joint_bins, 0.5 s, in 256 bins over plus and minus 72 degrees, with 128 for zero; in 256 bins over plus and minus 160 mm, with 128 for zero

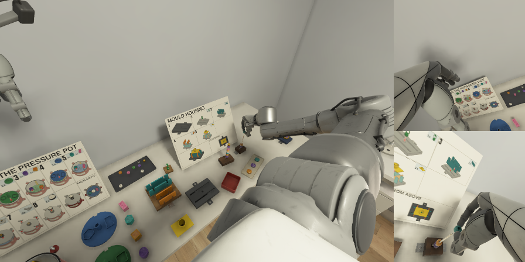R joints -34 81 -10 87 27 -20 79, 346 -809 149, 4 -4 -100, 76 -65 5, 3, tips 18 37 122, 19 65 124, 7 49 69, -11 46 61. L joints 109 33 -66 85 -105 94 -107, 595 -82 604, 0 0 -100, -100 0 0, 104, tips 9 10 133, 25 -112 135, 6 -113 135, -11 -113 131. Torso joints 896. Base. Camera 107 -70 802, 47 -59 -66, -78 -62 0

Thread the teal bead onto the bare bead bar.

133 124 124 124 127 128 125 0 128 128 128 128 128 128 128 128 128 128 128 128 128 128 128 128 128 128 128 255 128 128 128 128 128 128 128 128 128 128 128 128 128 128 128 128
